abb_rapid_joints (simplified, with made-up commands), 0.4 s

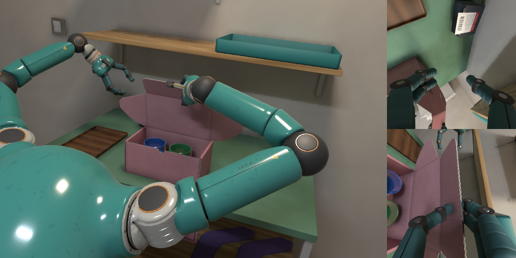R joints 146 82 -74 125 69 -45 68, 547 -27 313, 72 64 -29, 33 5 94, 0, tips 0 -6 144, 12 12 148, -12 6 146. L joints 130 92 -67 82 -55 71 13, 631 287 252, 48 -59 -66, 81 1 58, 56, tips 0 37 146, 12 -36 147, -12 -36 147. Torso joints 277. Base. Camera -338 -497 595, 83 40 -38, 46 -88 9
T_ROB_R: MoveAbsJ [145.6,81.6,-74.1,124.8,68.7,-44.5,68.3], v10, fine, tool0;
T_ROB_R: g_MoveTo 0.0;
T_ROB_R: Set_thumb [0.0,-5.6,143.6];
T_ROB_R: Set_index [11.5,12.4,148.1];
T_ROB_R: Set_middle [-11.5,6.2,145.9];
T_ROB_L: MoveAbsJ [129.7,92.5,-67.3,81.9,-55.2,70.5,12.5], v10, fine, tool0;
T_ROB_L: g_MoveTo 55.8;
T_ROB_L: Set_thumb [0.0,37.0,145.6];
T_ROB_L: Set_index [11.5,-35.9,146.7];
T_ROB_L: Set_middle [-11.5,-36.1,146.8];
Set_torso [276.9];
Set_base [0.0,0.0,0.0];

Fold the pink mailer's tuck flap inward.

T_ROB_R: MoveAbsJ [120.1,81.5,-63.0,138.7,16.6,-46.6,88.0], v300, fine, tool0;
T_ROB_R: Set_thumb [0.0,14.2,132.2];
T_ROB_R: Set_index [11.5,-14.6,133.1];
T_ROB_R: Set_middle [-11.5,-10.0,137.9];
T_ROB_L: MoveAbsJ [129.7,92.4,-67.3,81.8,-55.3,70.6,12.6], v10, fine, tool0;
T_ROB_L: g_MoveTo 56.0;
T_ROB_L: Set_thumb [0.0,37.3,145.9];
T_ROB_L: Set_index [11.5,-36.1,146.9];
T_ROB_L: Set_middle [-11.5,-36.3,147.0];
Set_base [0.1,0.0,0.0];
